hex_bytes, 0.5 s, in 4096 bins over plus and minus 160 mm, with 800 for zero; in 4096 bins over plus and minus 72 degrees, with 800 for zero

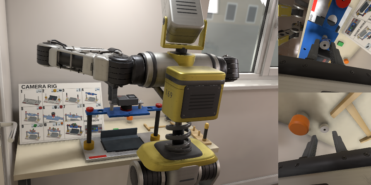R 232 619 1545, -33 94 9, -25 0 -97, 40. L -93 408 1148, 1 100 0, -50 1 86, 28. Base. Camera 668, 2 30 95, 100 -8 0

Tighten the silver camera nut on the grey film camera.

800800800800800800A1C8008008007FD7FC7D7DD0800800800
